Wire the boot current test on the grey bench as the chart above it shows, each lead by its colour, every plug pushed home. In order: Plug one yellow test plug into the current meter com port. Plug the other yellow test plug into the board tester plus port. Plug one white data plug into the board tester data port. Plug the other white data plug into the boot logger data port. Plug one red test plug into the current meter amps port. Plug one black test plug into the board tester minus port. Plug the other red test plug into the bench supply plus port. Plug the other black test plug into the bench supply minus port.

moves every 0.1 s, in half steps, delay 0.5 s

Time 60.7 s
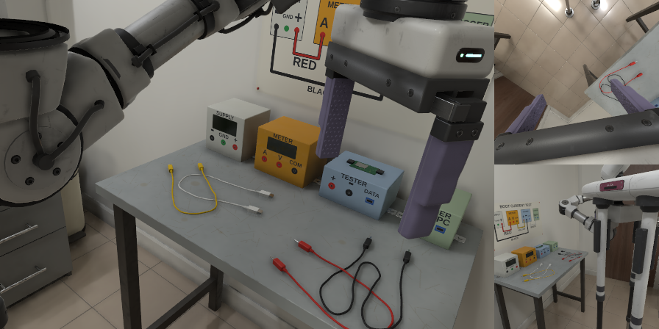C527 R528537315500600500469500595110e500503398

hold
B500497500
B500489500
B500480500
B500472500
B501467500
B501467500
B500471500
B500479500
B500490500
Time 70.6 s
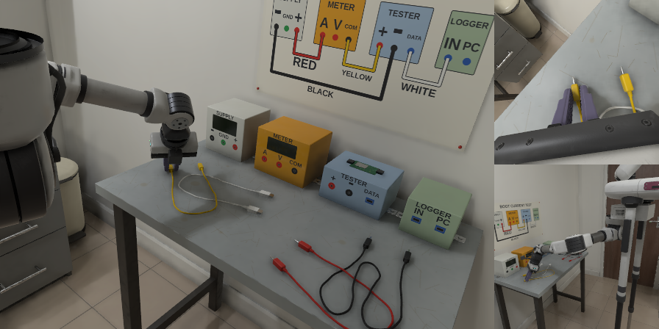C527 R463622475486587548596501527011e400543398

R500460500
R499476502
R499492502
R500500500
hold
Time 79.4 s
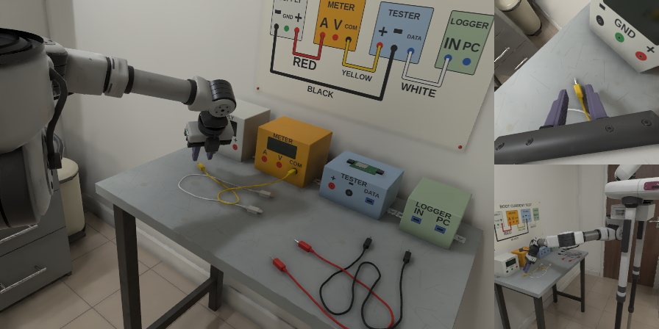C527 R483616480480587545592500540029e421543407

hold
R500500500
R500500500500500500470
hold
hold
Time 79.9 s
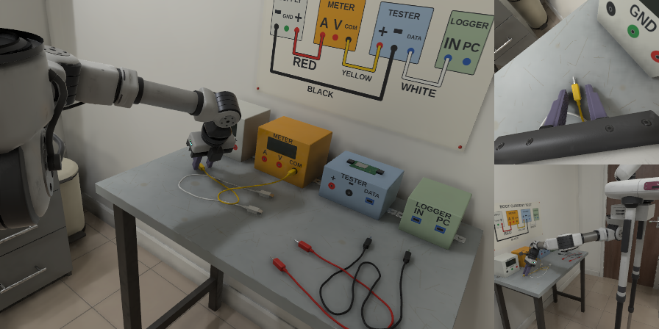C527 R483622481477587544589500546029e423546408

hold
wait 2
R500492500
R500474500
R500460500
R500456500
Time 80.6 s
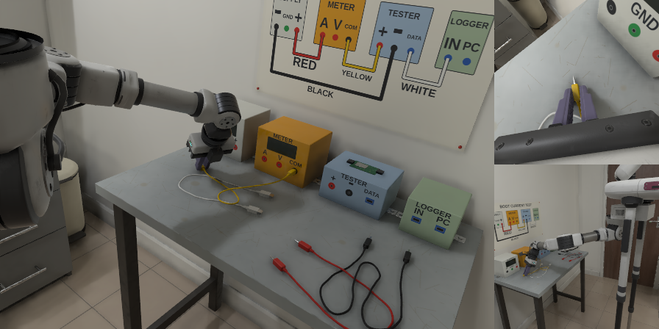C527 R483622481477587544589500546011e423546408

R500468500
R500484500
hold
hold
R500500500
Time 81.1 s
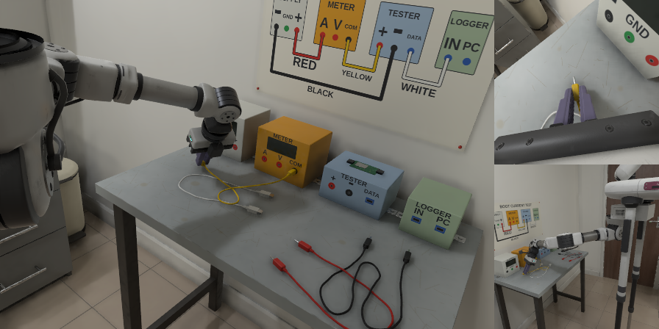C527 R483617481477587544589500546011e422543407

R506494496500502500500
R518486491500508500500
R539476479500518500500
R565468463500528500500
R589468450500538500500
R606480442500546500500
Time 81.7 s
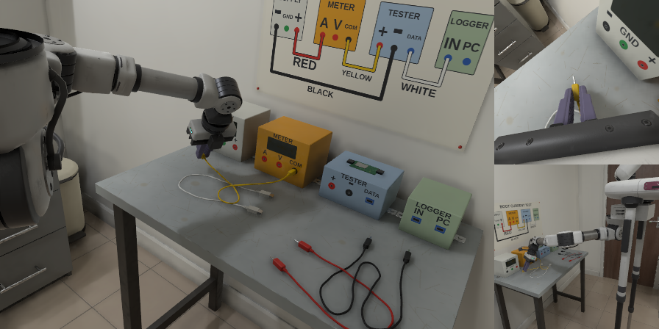C527 R483613480477587544589500546010e422541407

R613492437500550500500
R616500436500550500500
R616500436498550499500
R616500434498552499500
R616504436499552497500e547502508
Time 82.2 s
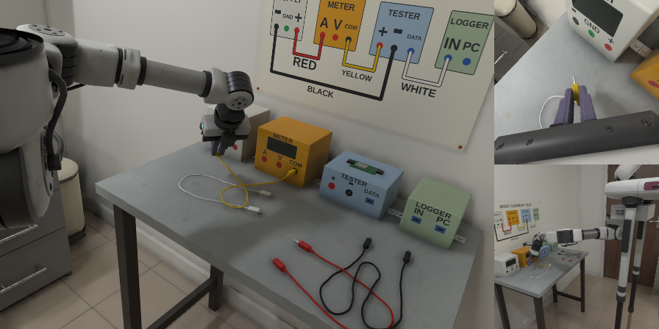C527 R498607472488586549597501523010e425537408

R616510436501550498500e555502507
R609520440500548500500
R601530447498544499500
R584532465498534499500
R562526486501522498500
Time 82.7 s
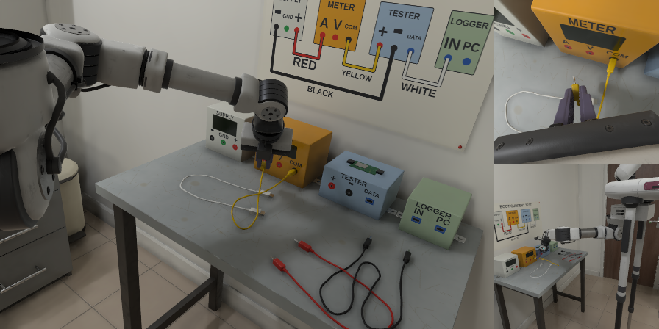C527 R529606454511587549597501477010e436537410

R541514502501512498500
R524506510500506500500
R512500512
hold
hold
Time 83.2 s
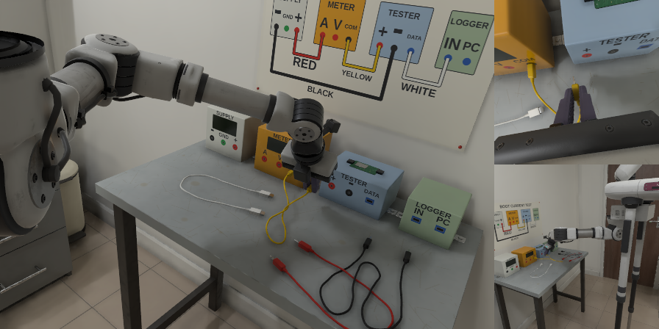C527 R554612441528587541582500443010e450542411

hold
hold
hold
R501500503
R505498504
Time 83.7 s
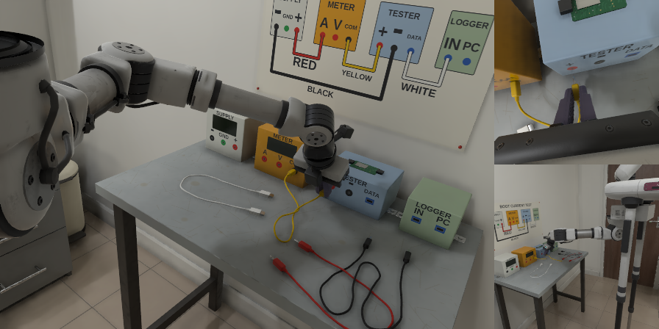C527 R559614443530587540580500439010e453543411

R508498506
R509498509498500499500
R508500511
R506500510
R507500508
R507500508
R506500510
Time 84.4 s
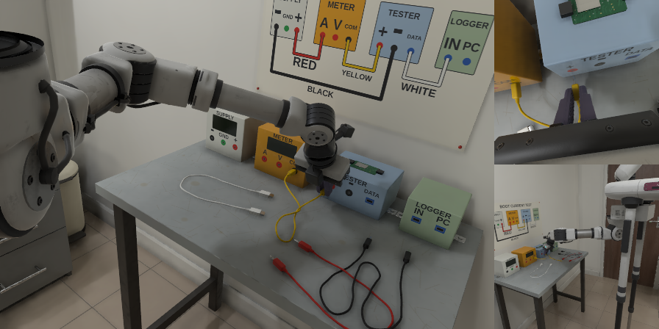C527 R560613444530587540580500440010e455543411

R507502512
R507502512
R507502512
R509502513
R512502517
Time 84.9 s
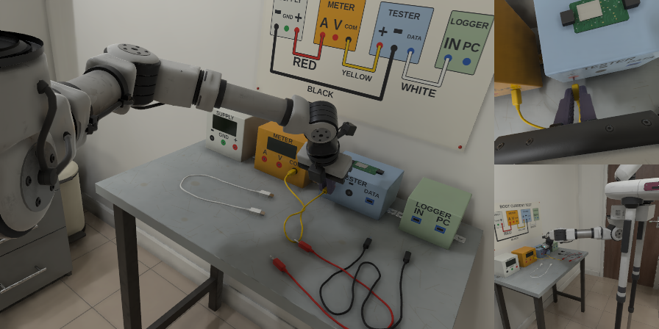C527 R562613446530587539580500439010e457544411

R510502516504500497500
R500502500500500500500
R498502499501500498500
hold
hold
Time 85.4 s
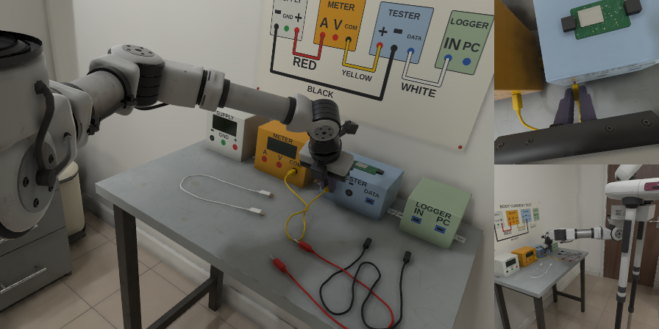C527 R563613448529588538580500440010e458544410

hold
hold
R500502500502500501500
R501502503503500499500
R505500504
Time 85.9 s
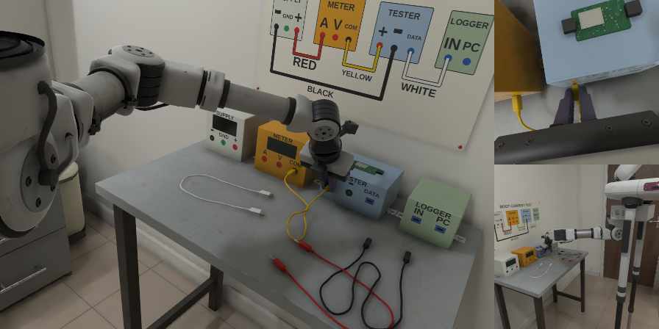C527 R563613448530587539580499439010e458544411

R507500508
R508500511
R510500512
R511500514
R513502515
R514502518
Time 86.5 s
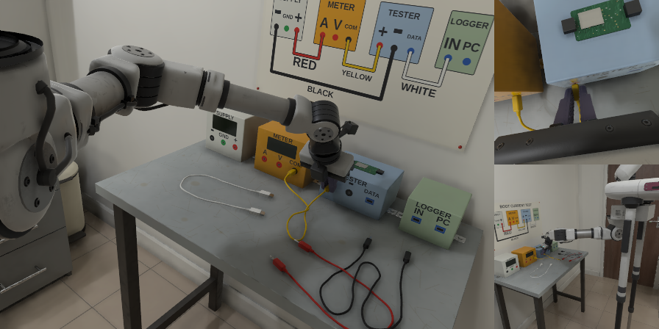C527 R563613448530587540580500439010e458544411

R513502515
R510502512
R507502508
R505502504
R502502501
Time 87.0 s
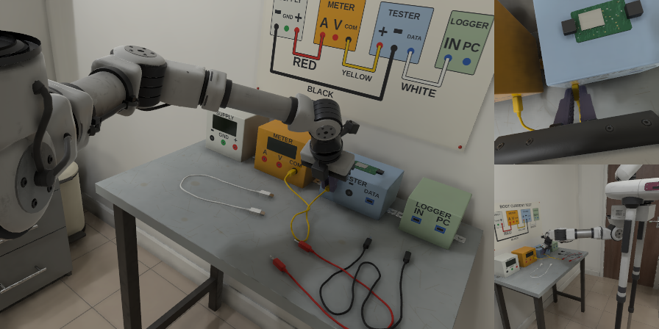C527 R564613448529587539580500440010e459544410

hold
hold
R502500501500500500519
hold
hold
hold
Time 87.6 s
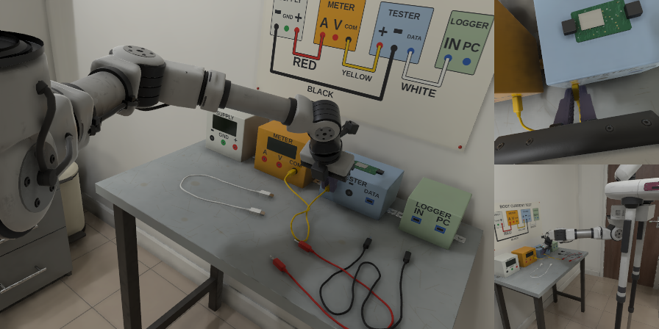C527 R564613448530586540580500440010e458544411

R502500501
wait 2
R497492496
R495484493
R486468487500504500500
R477458484500508500500
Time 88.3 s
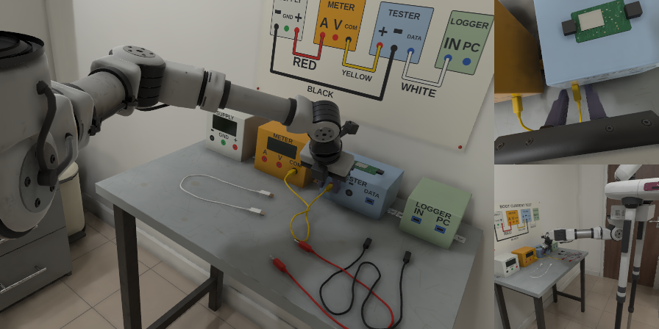C527 R564613449530586540580500440029e458544411

R468462489500520500500
R460478496498534499503
R450490507497548501500
R441498511499558502500
R438500512500564500500
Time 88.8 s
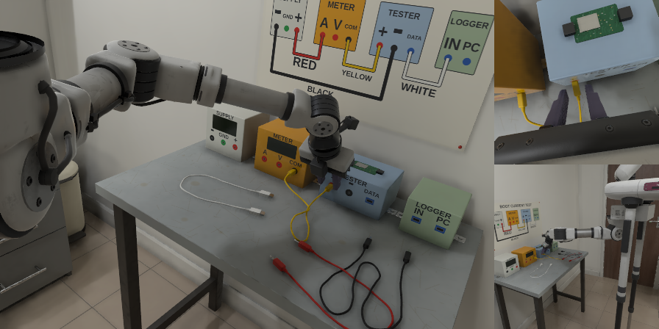C527 R562609446531586540578500438029e456542411

R436500513498568499500
R436502513498568499500
R436502513500568500500
R437504511500568500500
R438506512500566500500
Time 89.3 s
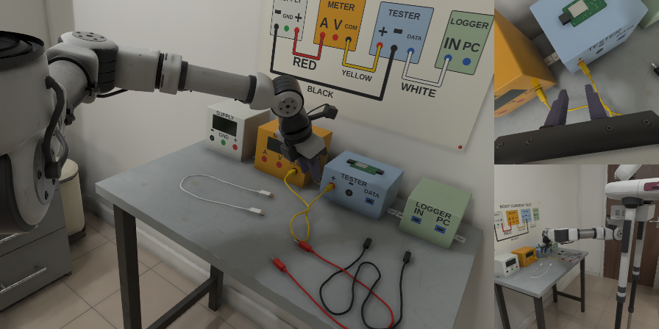C527 R548604447545587522544500410032e434541410

R446520511500558500500
R458534509500548500500
R473540505500532500500
R486538502500516500500
R493528501
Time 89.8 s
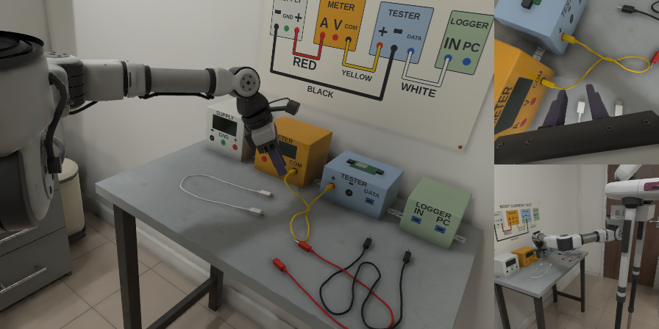C527 R531605451550587492485500401032e424550408

R497514501
hold
hold
R503504499
R505510498
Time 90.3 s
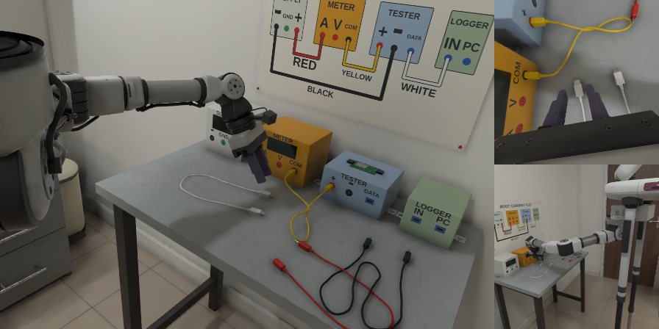C527 R524613452546586480461500408032e426556407

R506522496
R506530496
R504530497
R503526499501500503500
R500520500
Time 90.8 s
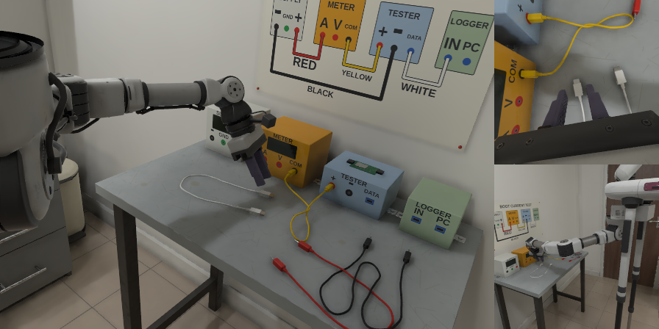C527 R524614452546586480461500408032e426557407

R500512500500500500500
hold
hold
R500500500500500500467
R500500500
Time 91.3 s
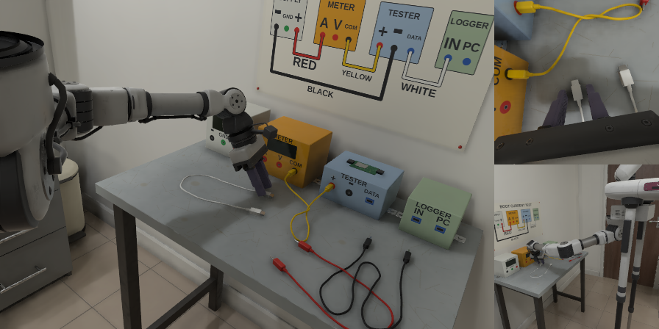C527 R525622452545587481461500408032e428560407

hold
hold
hold
hold
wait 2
R500496500
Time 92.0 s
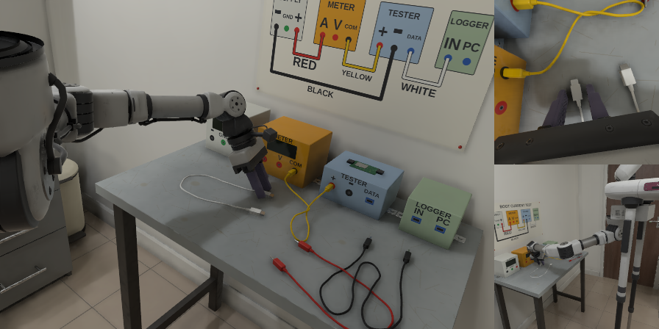C527 R525622452546587480461500408030e428561407

R500482500
R500466500
R500458500
R500460500
R500474500
hold
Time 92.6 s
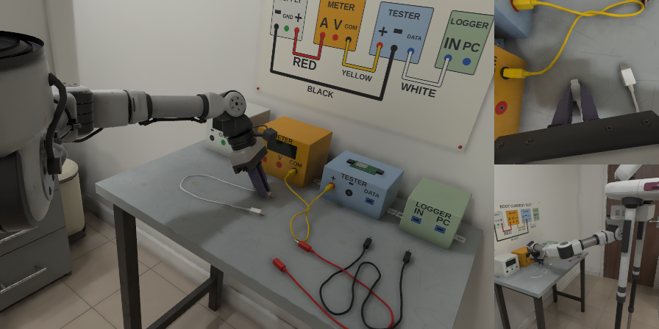C527 R525622452546587480461500408014e428560407

hold
hold
R509492495500494500500
R520482490500484500500
R541470480500470500500
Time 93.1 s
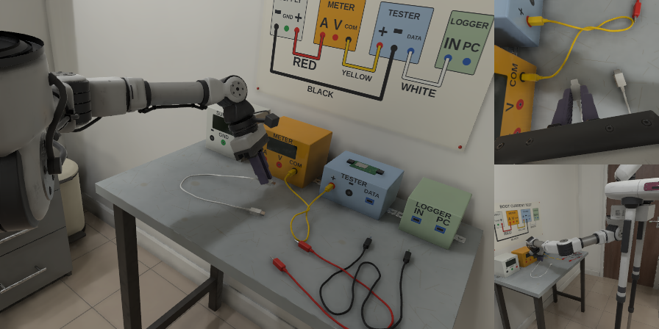C527 R525613452546587481461500408014e427556408

R560466469500456500500
R576474459502444501500
R584486454503436499500e522458509
R590494452501434498500e548456512
R590500452501432498500e567460513
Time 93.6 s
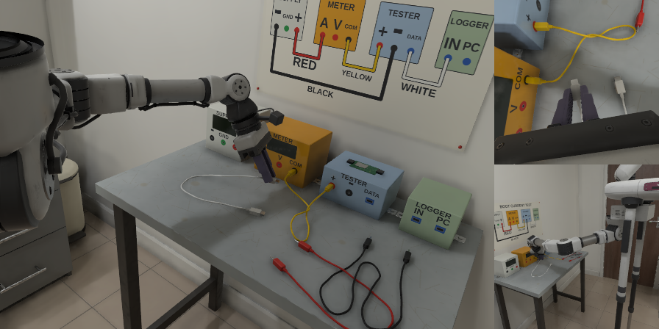C527 R528611450547587484469500405014e426555408

R590500452500432500500e590462511
R588506452501432498500
R586518455501434498500
R582524460501438498500
R569528471500450500500
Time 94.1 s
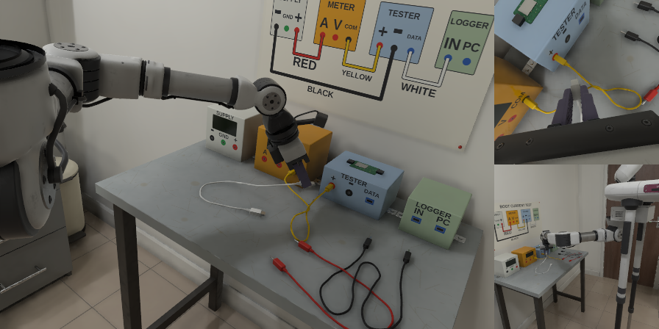C527 R549606439549587511521500402014e431545410

R554526489500464500500
R536518504500480500500
R523508513
R512500512
hold
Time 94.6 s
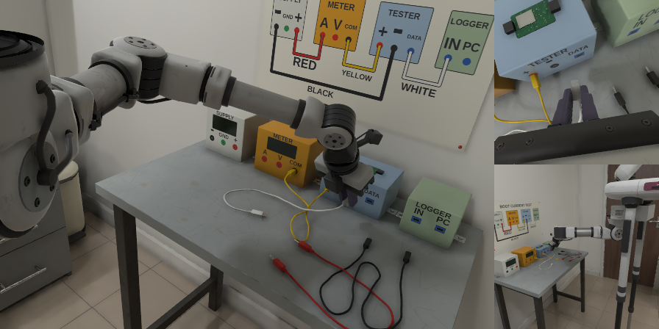C527 R573611427534587537573500432014e464541410

R502500501
hold
hold
hold
R501500503
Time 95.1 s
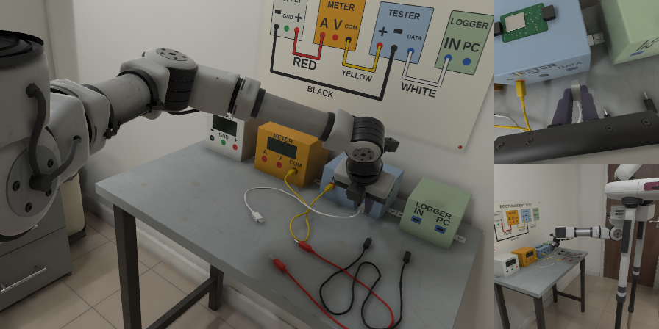C527 R579613428531587540579500439014e472543408

R504498506500498500500
R507498508
R507500508
R506500510
R506500510498498499500
R506498510
R507500508
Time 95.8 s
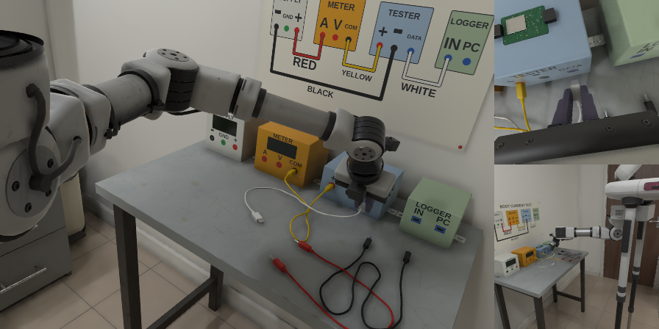C527 R580613429530587540579500439014e473544408

R505500507
R507500508
R506500510
R508500511
R509500513
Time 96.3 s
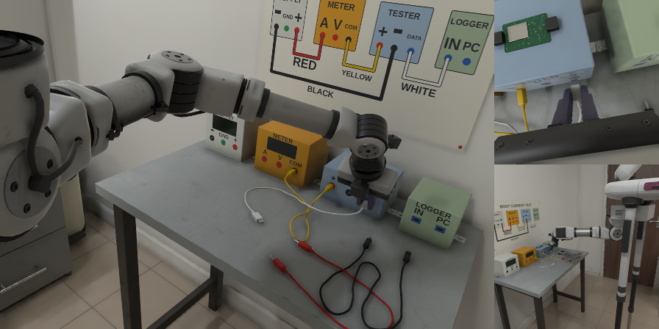C527 R582613432530587539580499440014e475544407

R510500516
R512500517
R512500517
hold
R506500510
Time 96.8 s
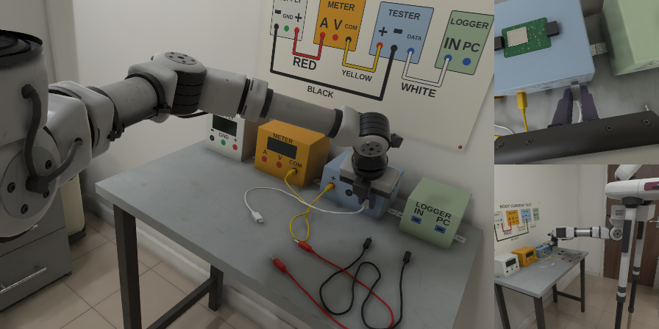C527 R583613433529587539580500440014e476544406

R504500506
R501500503
hold
hold
R500500500500500500500
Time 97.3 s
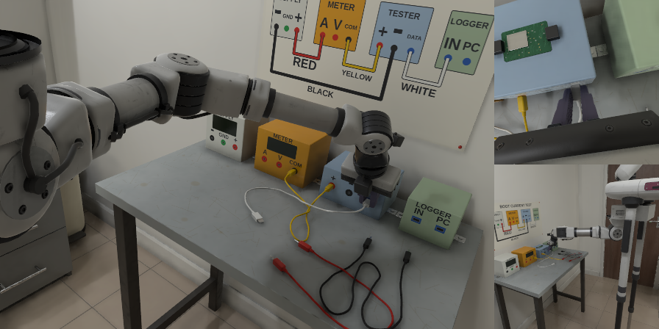C527 R583613434529588538580500440014e477545406

hold
hold
hold
R500500500500500500518
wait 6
R497492496
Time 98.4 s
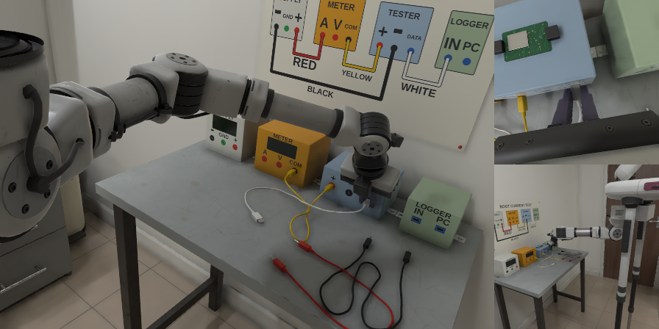C527 R583613434530587539580500440020e476545406

R494480495
R486466489500504500500
R477458482500508500500
R467464482500520500500
R457478488500534500500
R444492495500550500500
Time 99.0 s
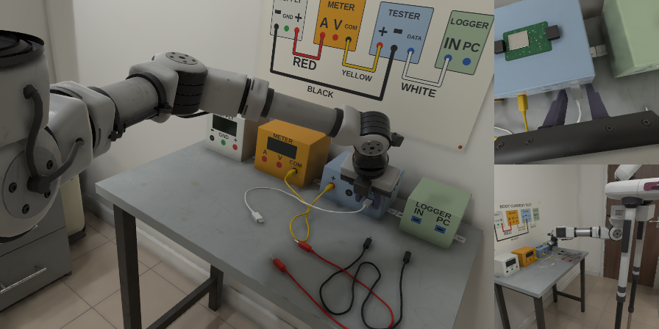C527 R583611433530587539580499440032e476543407

R436498498500560500500
R430500497500566500500
R430500497500568500500
R430500497498568499500
R430502497497568501500
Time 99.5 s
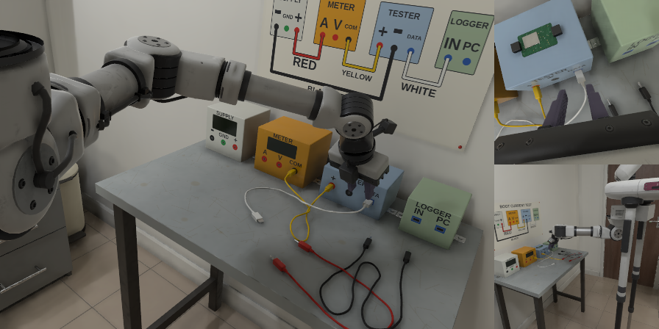C527 R573604430539587531563500422032e460539410

R430502497499568502500
R431500495500568500500
R431500495498568499500
R430502497497568501500
R430502497499568502500
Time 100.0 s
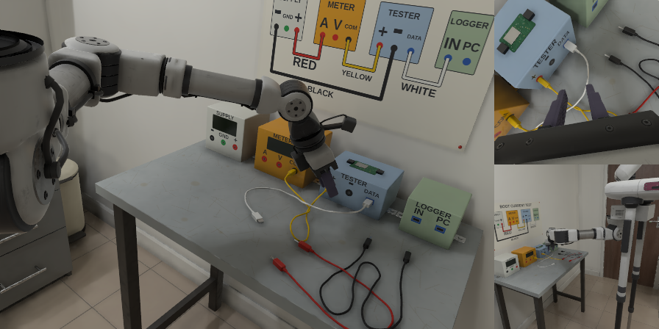C527 R554604429550587504508500400032e436543410

R428502496500568500500
R430504497500566500500
R432510498499564502500
R444524497499554502500
R457538497499542502500
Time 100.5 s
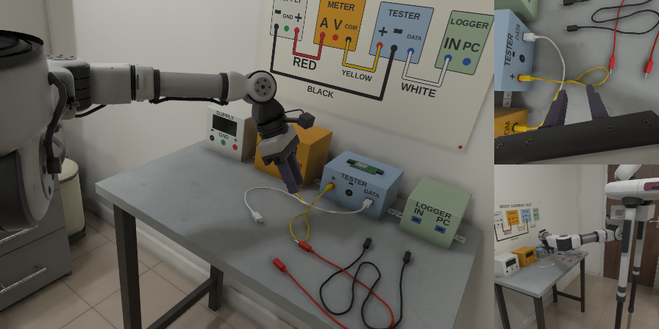C527 R536604428543587475449501414032e427550408

R471544499499528502500
R487538500499514502500
R496524500
R500510500
R500504500
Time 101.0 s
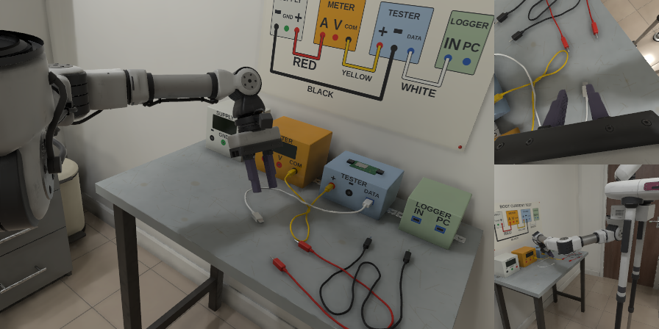C527 R520608428526587457413501450032e426554408

hold
hold
hold
R501504498500502500500
R503510495
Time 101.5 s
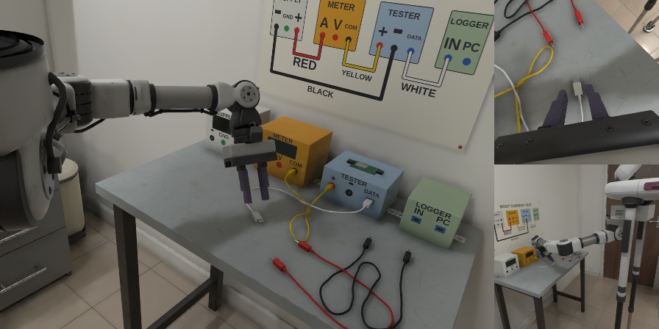C527 R519614428522587455410500456032e428556408

R503522493
R503530493
R503532495
R502528496
R500518500
R500510500
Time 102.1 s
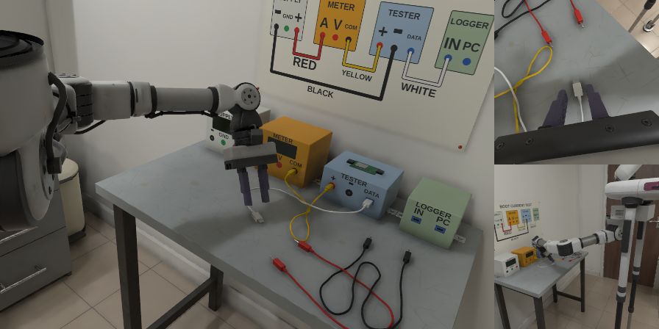C527 R519616427522587455410500456032e428558408

R500504500
R500502500
R500500500500500500467
hold
hold
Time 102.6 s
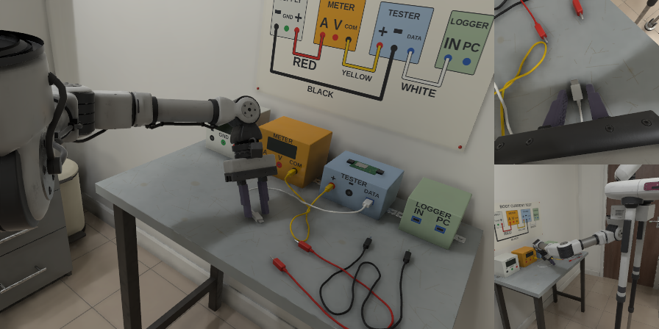C527 R519622426522587455410500456032e428561407

hold
hold
hold
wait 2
R499496502
R500482500
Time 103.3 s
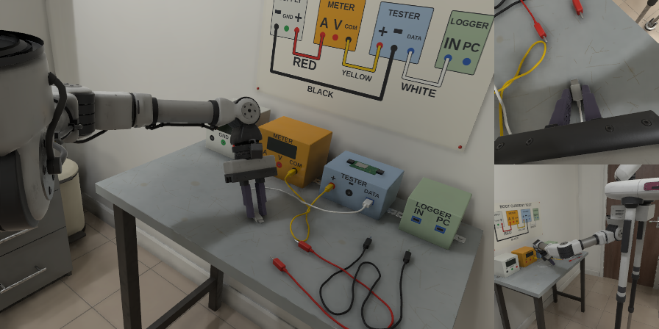C527 R519622426522587455410500456014e428561407

R500466500
R500458500
R500460500
R500474500
hold
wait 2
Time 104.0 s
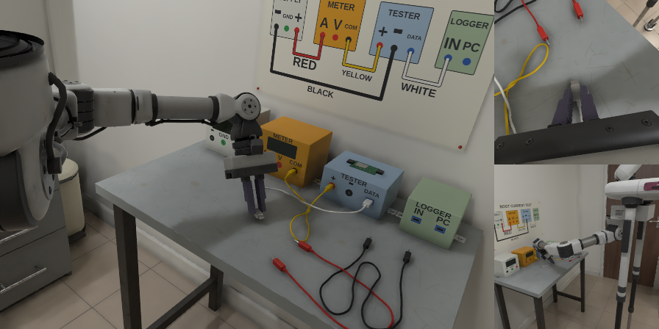C527 R519618426522587455410500456014e428558408

R510492498500492500500
R522482495500484500500
R540470491500470500500
R560466487500456500500
R575474483500444500500
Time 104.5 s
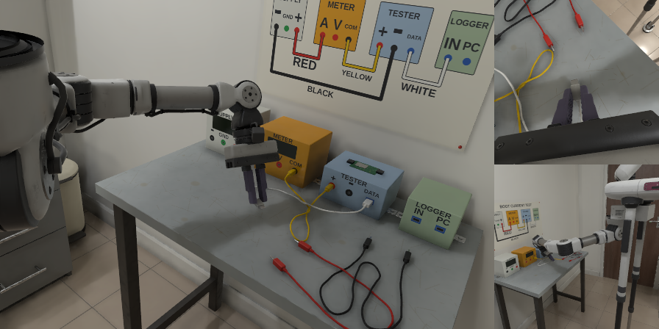C527 R519613426522587455410500456014e428556408

R585486481500438500500
R587496480500434500500
R589500481503432499500
R589500481503432499500
R590500479501432498500
